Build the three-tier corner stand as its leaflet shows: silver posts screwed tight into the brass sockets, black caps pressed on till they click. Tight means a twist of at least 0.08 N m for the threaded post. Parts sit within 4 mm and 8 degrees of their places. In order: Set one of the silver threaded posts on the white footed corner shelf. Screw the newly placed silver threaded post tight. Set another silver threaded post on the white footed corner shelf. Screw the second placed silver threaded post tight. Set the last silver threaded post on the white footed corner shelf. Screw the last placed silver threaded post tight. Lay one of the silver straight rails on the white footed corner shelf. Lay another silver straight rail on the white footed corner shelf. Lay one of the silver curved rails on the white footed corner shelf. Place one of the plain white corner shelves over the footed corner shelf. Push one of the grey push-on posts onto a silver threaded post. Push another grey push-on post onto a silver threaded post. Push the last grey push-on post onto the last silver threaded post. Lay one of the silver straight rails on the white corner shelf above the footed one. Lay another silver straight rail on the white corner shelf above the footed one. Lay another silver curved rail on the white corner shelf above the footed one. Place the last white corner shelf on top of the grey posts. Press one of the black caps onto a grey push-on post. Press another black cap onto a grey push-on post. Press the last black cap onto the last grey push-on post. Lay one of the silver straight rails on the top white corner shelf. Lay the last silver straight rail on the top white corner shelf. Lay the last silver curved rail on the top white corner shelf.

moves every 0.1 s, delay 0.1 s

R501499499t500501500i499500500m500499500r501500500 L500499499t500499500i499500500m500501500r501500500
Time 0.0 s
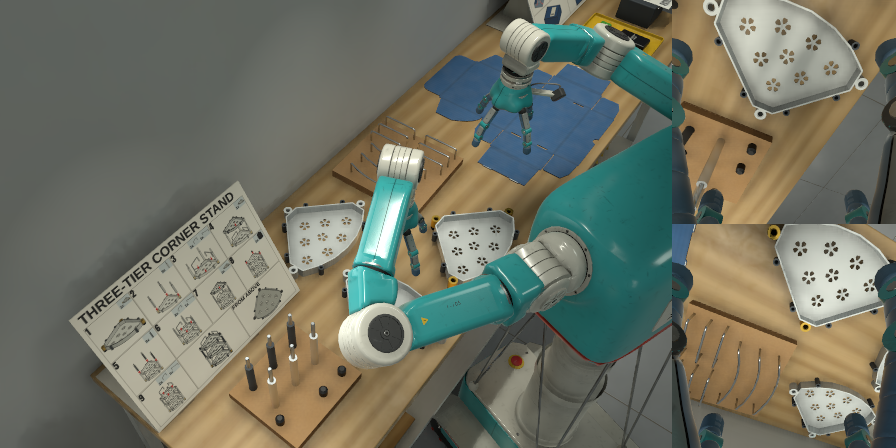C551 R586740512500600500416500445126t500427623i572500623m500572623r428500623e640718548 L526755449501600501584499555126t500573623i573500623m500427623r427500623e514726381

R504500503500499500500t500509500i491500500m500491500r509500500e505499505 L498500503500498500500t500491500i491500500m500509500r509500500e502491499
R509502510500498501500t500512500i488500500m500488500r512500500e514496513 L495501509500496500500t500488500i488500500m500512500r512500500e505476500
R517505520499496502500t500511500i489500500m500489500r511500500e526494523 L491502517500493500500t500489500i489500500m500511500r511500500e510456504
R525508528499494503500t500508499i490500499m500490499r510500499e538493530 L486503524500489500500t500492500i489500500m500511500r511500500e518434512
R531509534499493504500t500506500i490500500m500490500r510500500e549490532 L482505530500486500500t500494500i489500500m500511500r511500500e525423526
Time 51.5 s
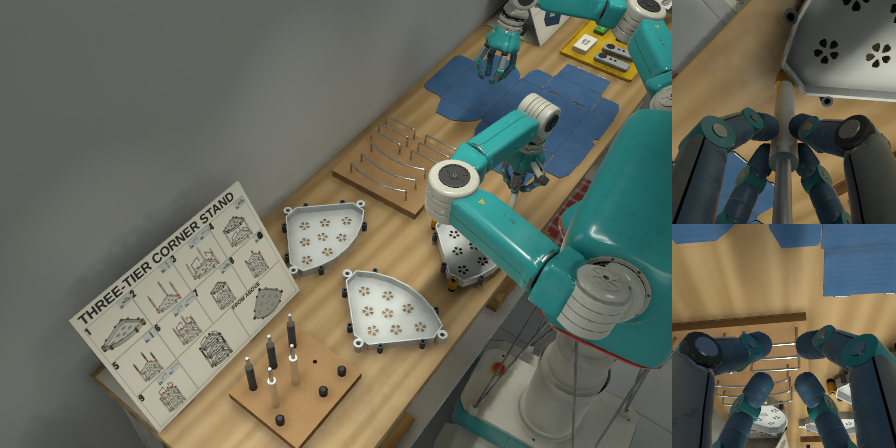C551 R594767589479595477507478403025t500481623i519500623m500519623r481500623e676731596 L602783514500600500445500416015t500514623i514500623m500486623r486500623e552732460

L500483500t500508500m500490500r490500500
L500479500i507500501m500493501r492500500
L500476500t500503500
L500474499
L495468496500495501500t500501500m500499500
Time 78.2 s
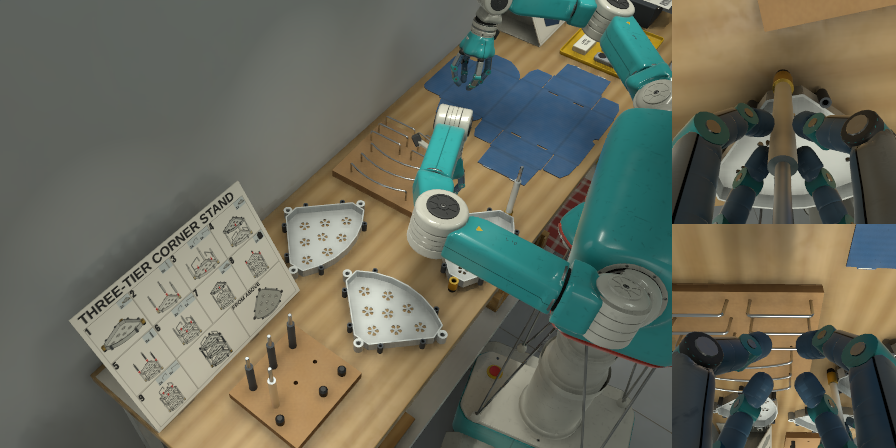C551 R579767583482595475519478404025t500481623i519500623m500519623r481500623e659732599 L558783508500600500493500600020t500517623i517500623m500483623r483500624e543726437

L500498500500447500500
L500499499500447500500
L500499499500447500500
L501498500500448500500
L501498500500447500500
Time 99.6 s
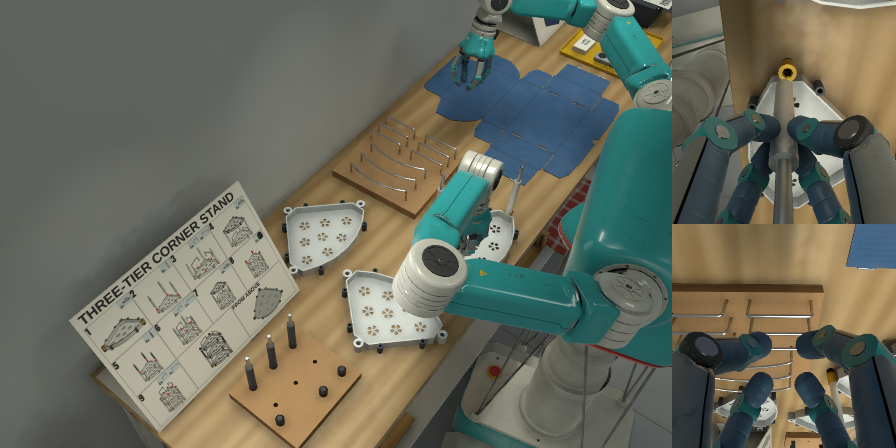C551 R579767583482595475519478404025t500481623i519500623m500519623r481500623e659731599 L564773463500600500401500487010t500512623i512500623m500489623r489500623e535710397

L499506500
L498512499501500499500
L498516499
L500516499
L501512500
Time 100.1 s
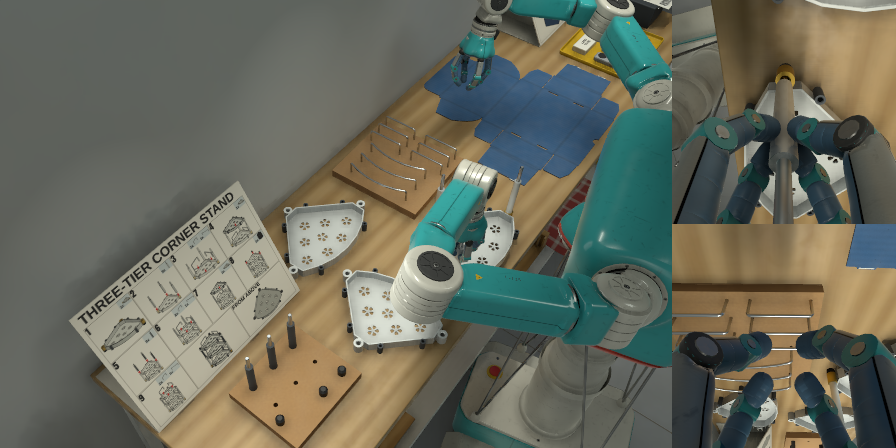C551 R579767583482595475519478404025t500481623i519500623m500519623r481500623e659732599 L563779463501600501401501487010t500512623i512500623m500489623r489500623e534714397

L501508499
hold
L501500499
hold
hold
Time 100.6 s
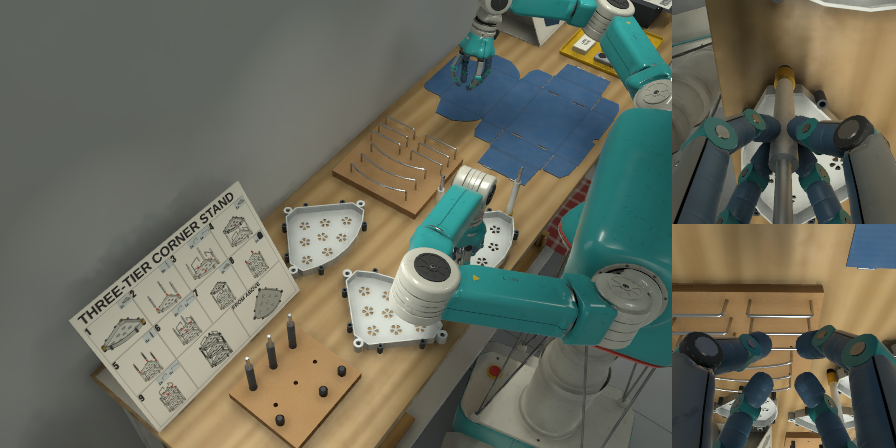C551 R579767583482595475519478404025t500481623i519500623m500519623r481500623e659731599 L563783463501600501401501487010t500512623i512500623m500489623r489500623e533716397

L500500499500521500500t500484491i478501486m500524485r524501484
L500500499500543501500t500483490i477501485m500525484r525501483
L500499499500551501500m500525483
L500499499500552500500e500502502
L500500499501553500500
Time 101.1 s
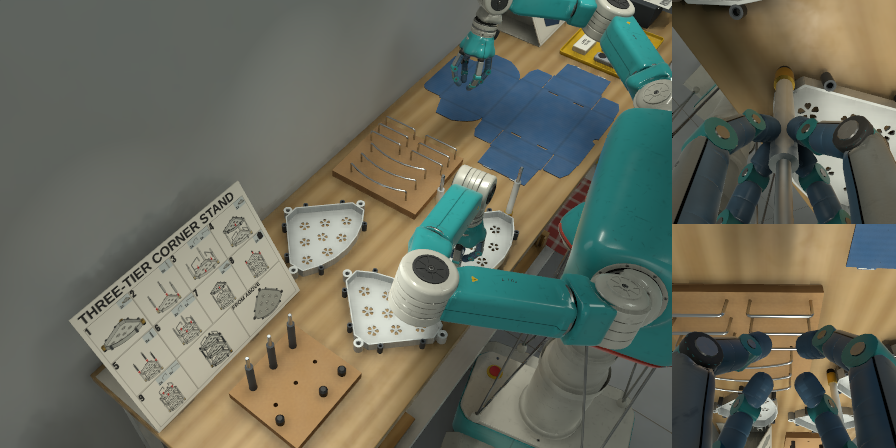C551 R579767583482595475519478404025t500481623i519500623m500519623r481500623e659732599 L563783463501600500411501546010t500512623i512500623m500489623r489500623e533718398

L500500499501553500500
L500499499501552500500
L500500500501552501500
L500500500501553501500
L500499500500552500500
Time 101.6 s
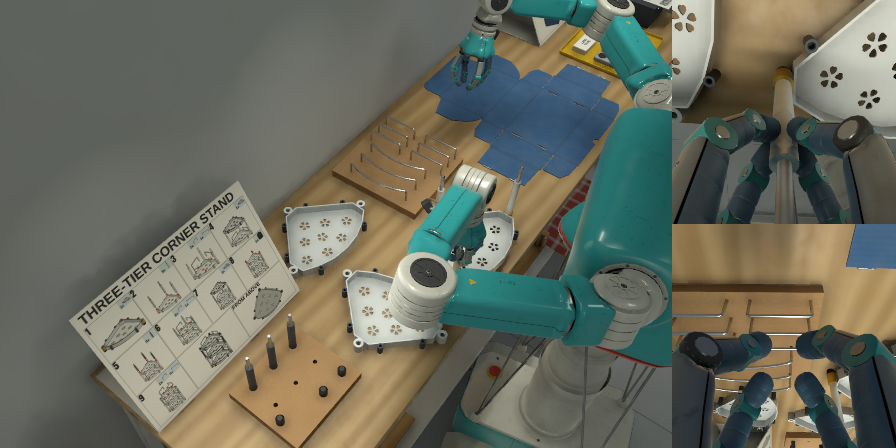C551 R579767583482595475519478404025t500481623i519500623m500519623r481500623e659731599 L563783463501600499489501599010t500512623i512500623m500489623r489500623e532720398

L500500500500551500500
L500500500501552500500e500501500
L500499500501552501500
L501499500501552501500
L501500500501552500500
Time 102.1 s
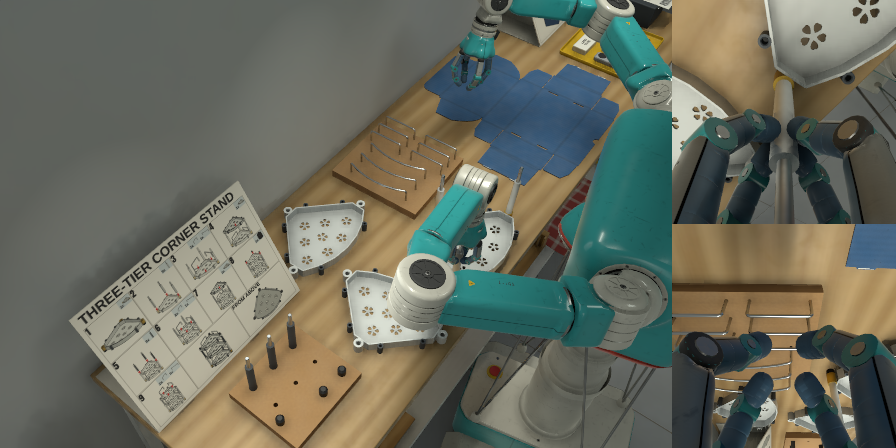C551 R579767583482595475519478404025t500481623i519500623m500519623r481500623e659732599 L563783463499600499576501564010t500512623i512500623m500489623r489500623e532721398

L501500500500552500500
L501499500500552500500
L501499500501552500500
L501500500501552500500
L501500500500551500500e500502501
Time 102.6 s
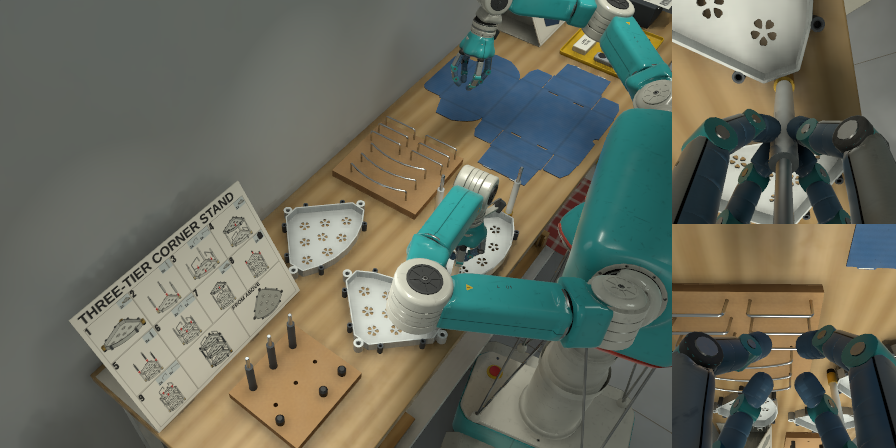C551 R579766583482595475519478404025t500481623i519500623m500519623r481500623e659732599 L563783463499600500596501472010t500512623i512500623m500489623r489500623e532724398

L501499500500551500500
L501500500501552500500
L501500499501552501500
L501499499501552501500
L501500499500552500500
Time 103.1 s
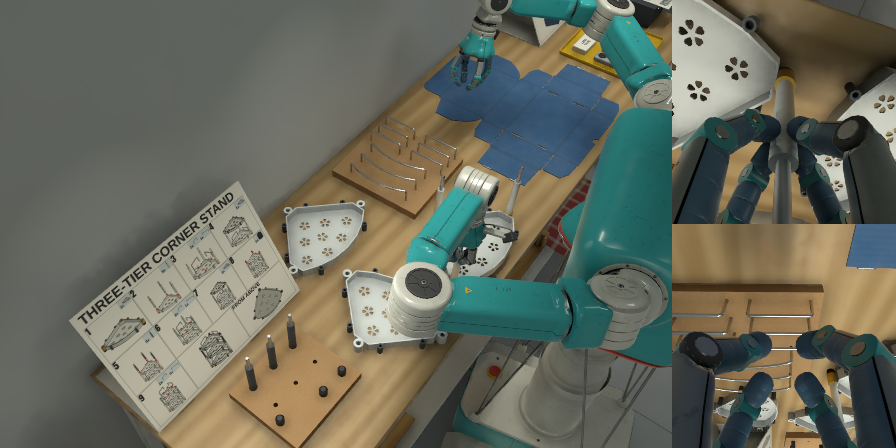C551 R579767583482595475519478404025t500481623i519500623m500519623r481500623e659731599 L563783463499600501531501405010t500512623i512500623m500489623r489500623e532725397

L501500499500549500500
L501499499500530500500
L501499499500511500500
hold
hold
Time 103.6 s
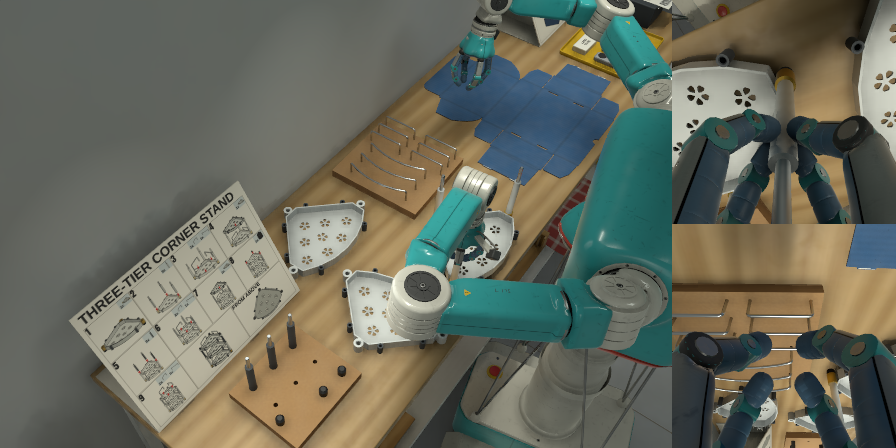C551 R579767583482595475519478404025t500481623i519500623m500519623r481500623e659731599 L563783463500600501475501403010t500512623i512500623m500489623r489500623e532727397

L501500499499498500500t500487492i482501489m499519488r520501487
L501500499499496500500t500495498i493500497m500507497r507500497
L501500499499492500500t500501500i501500500m500499500r499500500e500496502
L501500499499485500500t500502500i502500500m500498500r498500500
L501500500500470500500t500503500i503500500m500497500r497500500
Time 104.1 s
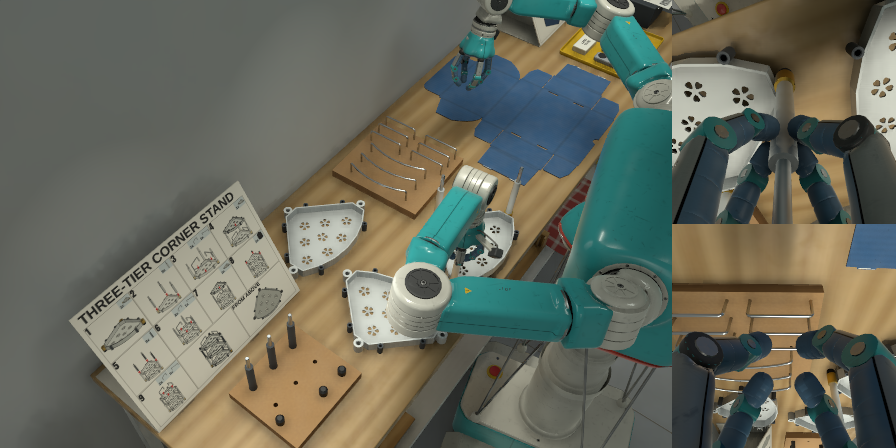C551 R579767583482595475519478404025t500481623i519500623m500519623r481500623e659731599 L563783463500600500484500401013t500513623i514500623m500487624r487500623e532726397

L501500500500456500500t500503500i503500500
L500499499500450499500
L500498499500448499500t500501500i501500500e501496499
L500498500499448500500m500498500r498500500
L501498500499448500500
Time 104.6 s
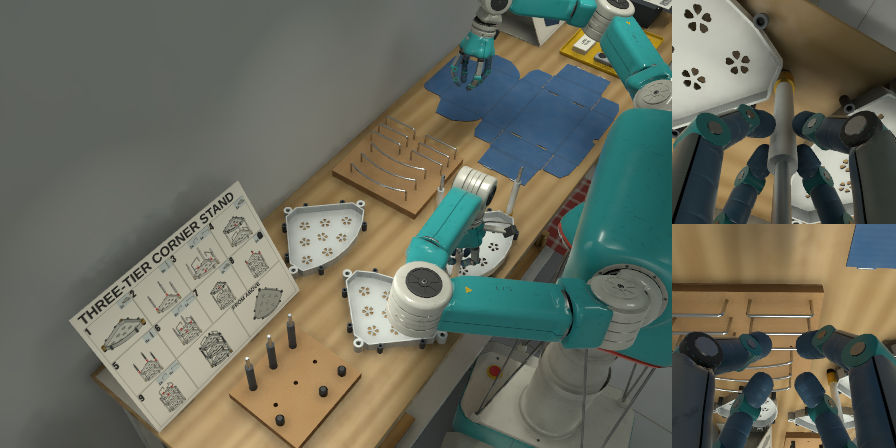C551 R579767583482595475519478404025t500481623i519500623m500519623r481500623e659732599 L563783463500600500563500423018t500516623i516500623m500485624r485500623e532725397

L501498500500448500500t500501500i501500500
L501499499500449500500e501496501
L501499500500448500500
L501498500500448500500
L501499499500448500500
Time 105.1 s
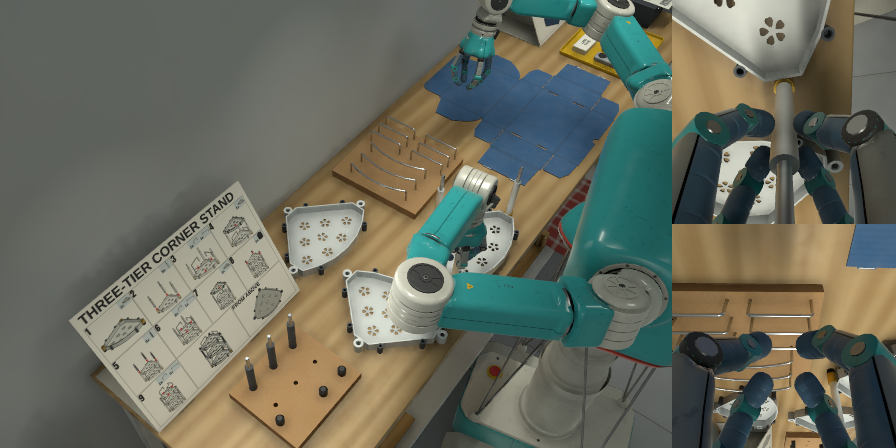C551 R579766583482595475519478404025t500481623i519500623m500519623r481500623e659731599 L563783463500600500600500510021t500517623i517500623m500483624r483500623e532723398

L500499499499448500500e500495499
L500499499499449499500
L501498500500449500500
L501498500500448500500
L501499500500448500500e501496502
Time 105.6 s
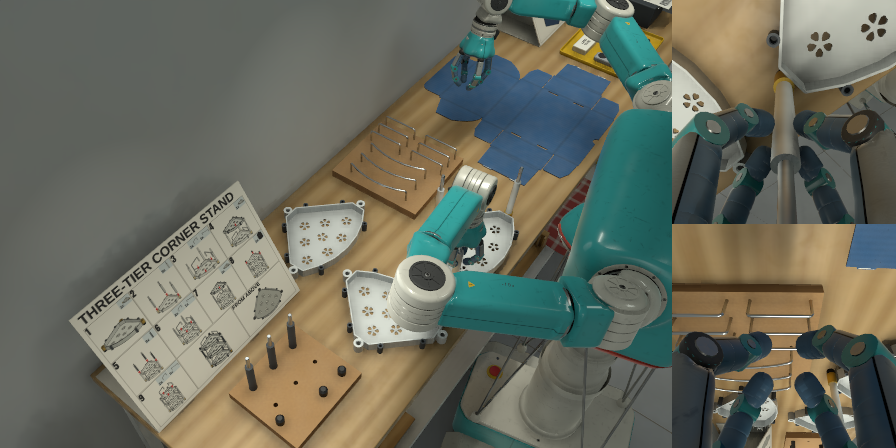C551 R579766583482595475519478404025t500481623i519500623m500519623r481500623e659732599 L563783463500600500548500588021t500517623i517500623m500483624r483500623e532721398

L501499500500448500500
L501499500499448500500
L501499499499448500500e501495502
L500498499500449500500
L501498500500449500500
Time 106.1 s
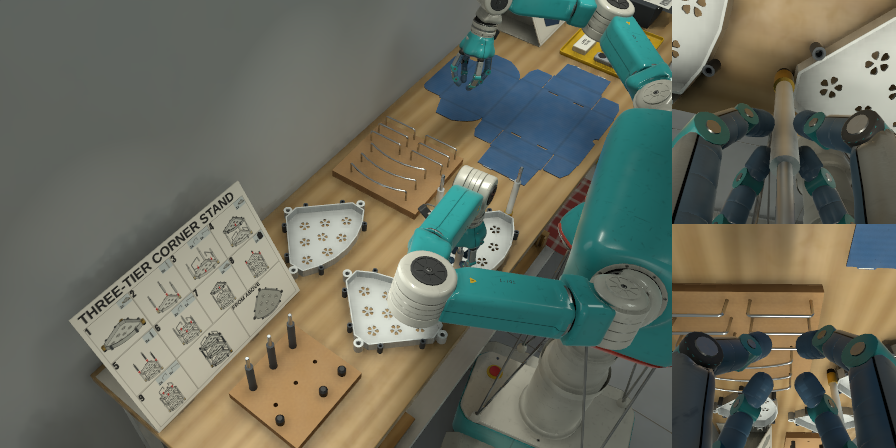C551 R579767583482595475519478404025t500481623i519500623m500519623r481500623e659732599 L563783463500600500454500589021t500517623i517500623m500483624r483500623e533719398

L501499499500448499500
L501499500500448500500e501495501
L501499500499448500500
L501499500499448500500
L500499499500452499500
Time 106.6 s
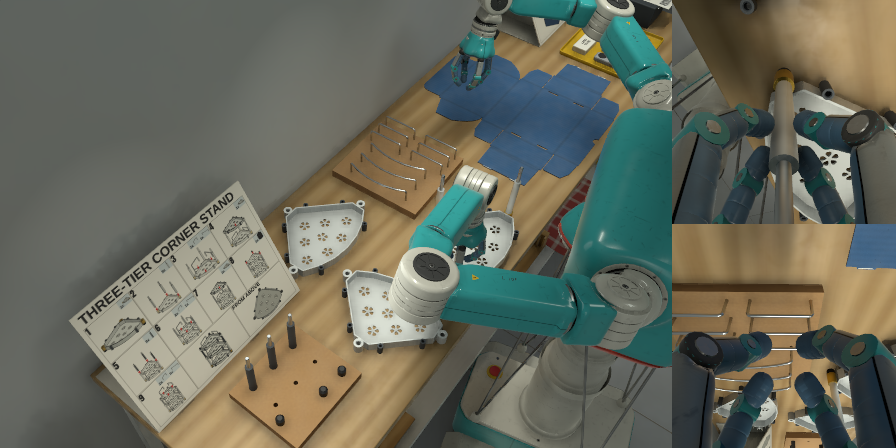C551 R579767583482595475519478404025t500481623i519500623m500519623r481500623e659732599 L563783463500600500401500511021t500517623i517500623m500483624r483500623e533717398

L500499499500470500500
hold
hold
L501498500500500500500
hold
Lt500496500i496500500m500505500r505500500
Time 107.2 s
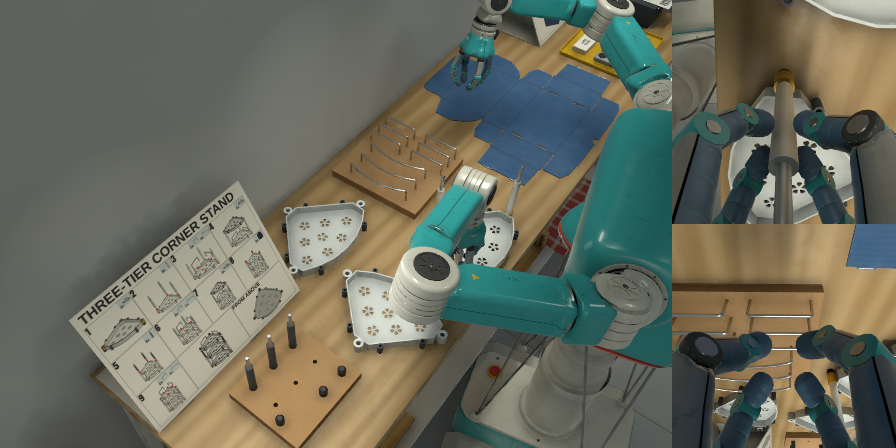C551 R579767583482595475519478404025t500481623i519500623m500519623r481500623e659732599 L563783463500600500403500475021t500517623i517500623m500483624r483500623e533717398

L501499500500501500500t500495500i495500500m500506500
L501499500500503500500r506500500
L501499499500503500500t500495500i495500500m500507499r506500499
L501499499500504500500t500499499i498500499m500504498r503500498
L500499499500506500500t500492496i489500494m500513493r512500493
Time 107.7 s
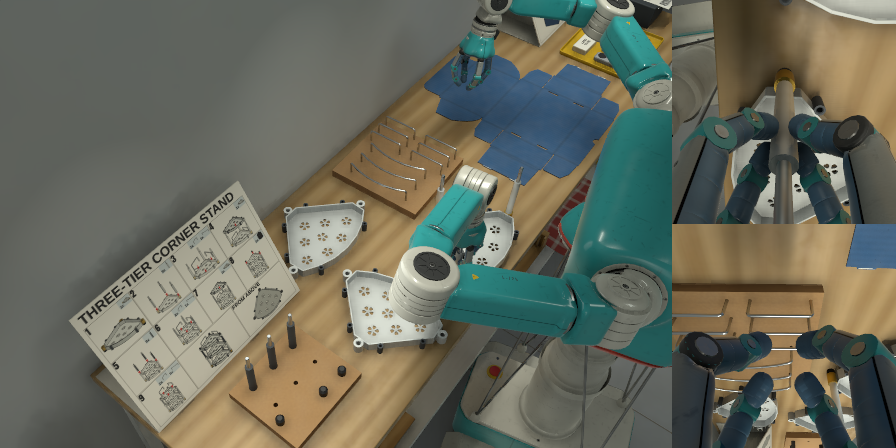C551 R579767583482595475519478404025t500481623i519500623m500519623r481500623e659732599 L563783463500600500402500478013t500513624i514500624m500487625r487500624e533717398

L500499499500510500500t500486491i480500487m500522486r521500486e500498499
L501499499500526500500t500482489i475500483m500527481r526500482
L501499500501543500500m500526482
L501498500501550500500t500484490i477500485r525500483
L500498499501552501500
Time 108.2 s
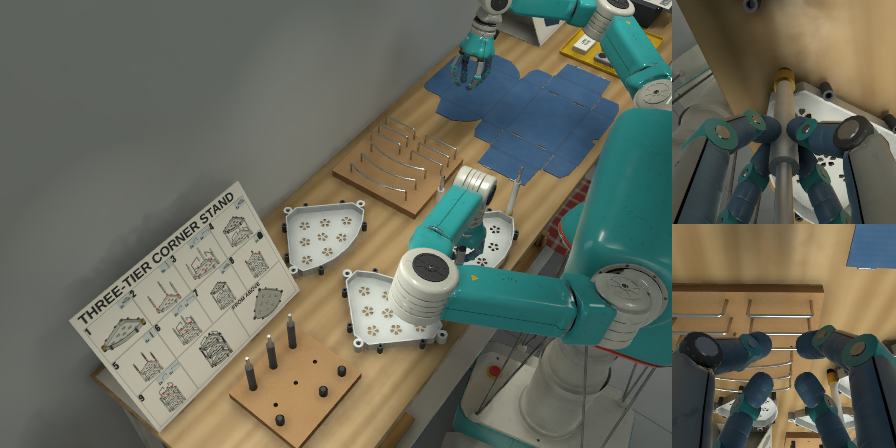C551 R579767583482595475519478404025t500481623i519500623m500519623r481500623e659731599 L563783463501600500404501527010t500512622i512500622m500488623r488500623e533717398

L501498500501553501500
L501498500501553500500
L501499500500552500500e499501499
L501498500500552501500
L501498500501552501500
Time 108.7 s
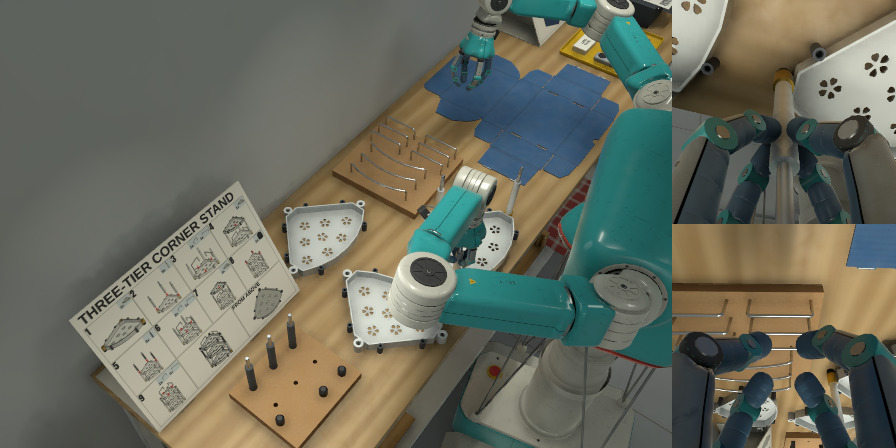C551 R579767583482595475519478404025t500481623i519500623m500519623r481500623e659732599 L563784463500600500470500595010t500512622i512500622m500488623r488500623e533720398

L501499499501552500500
L501499499501552500500
L501499500500553500500
L501499500500552500500
L501499500501552500500e500501500
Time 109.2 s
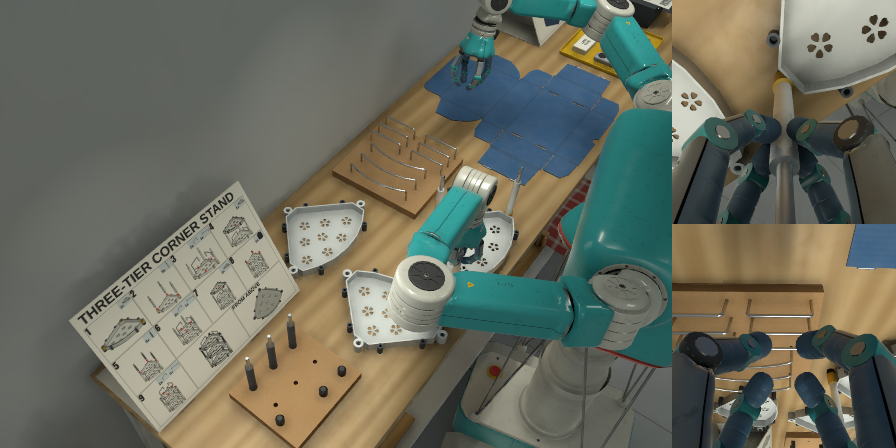C551 R579766583482595475519478404025t500481623i519500623m500519623r481500623e659732599 L563784463500600499563500578010t500512622i512500622m500488623r488500623e532722398

L501499499501552500500
L501499499501552500500
L501499500501552500500
L501499500501552500500
L501499500500553501500
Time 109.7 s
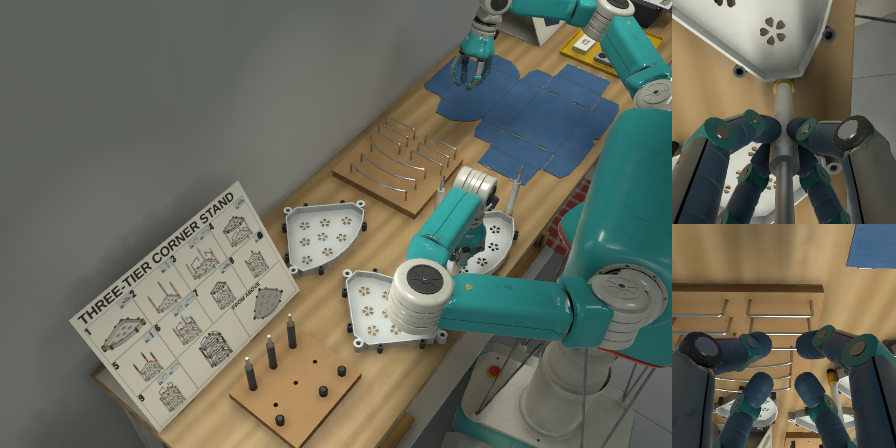C551 R579767583482595475519478404025t500481623i519500623m500519623r481500623e659731599 L563784463500600500600500491010t500512622i512500622m500489623r488500623e532723397

L501499500500552501500
L501499500500552500500
L501499499501552500500e500499498
L501499499501552500500
L501499500500552500500
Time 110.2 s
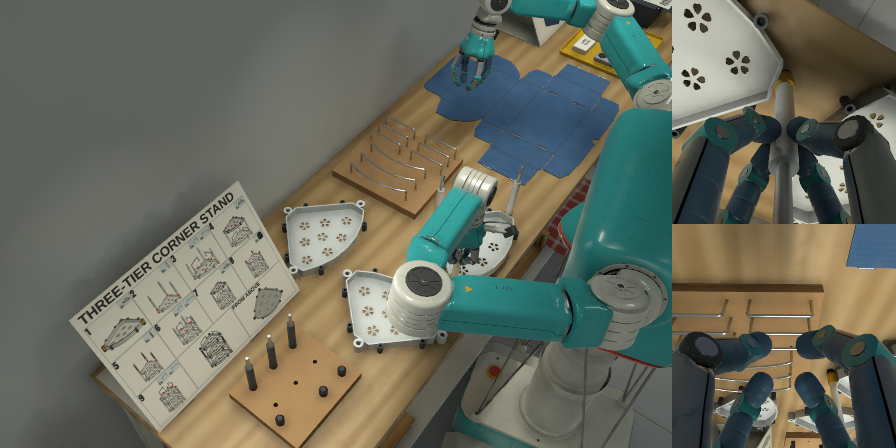C551 R579767583482595475519478404025t500481623i519500623m500519623r481500623e659732599 L563784463500600500548500412010t500512622i512500622m500488623r488500623e532725397

L501499500500553500500
L501499499500549500500
L501499499500530501500
L501499500500511500500
hold
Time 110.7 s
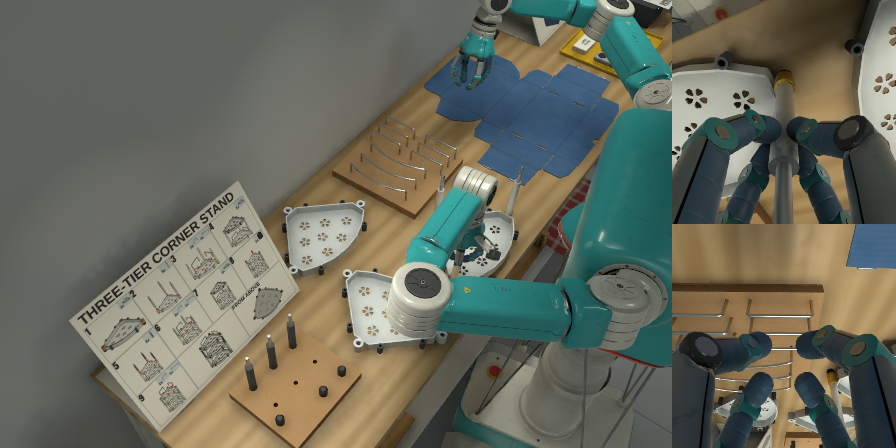C551 R579767583482595475519478404025t500481623i519500623m500519623r481500623e659732599 L563784463500600500474500404010t500512622i512500622m500489623r488500623e532726398

hold
L501499500500498500500t500487493i482500490m499520488r519500489
L501499499500496500500t500496498i494500497m500507497r507500497
L501499499500492500500t500501500i501500500m500499500r499500500
L501500500500486500500t500502500i502500500m500498500r498500500
